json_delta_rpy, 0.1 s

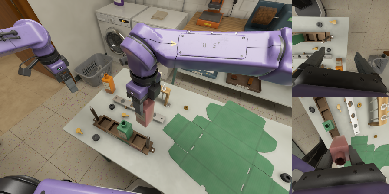R 370 47 297, 1 -1 -100, 86 -51 1, 50. L 464 401 256, 0 0 -100, 50 87 0, 94. Base. Camera 125 11 650, 62 8 -78, 13 -99 0

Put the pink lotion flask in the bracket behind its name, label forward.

{"right": {"position": {"x": -4.9, "y": 3.5, "z": -25.5}, "rotation": {"roll": 0.3, "pitch": 0.2, "yaw": 1.4}, "grip": 0.42}}
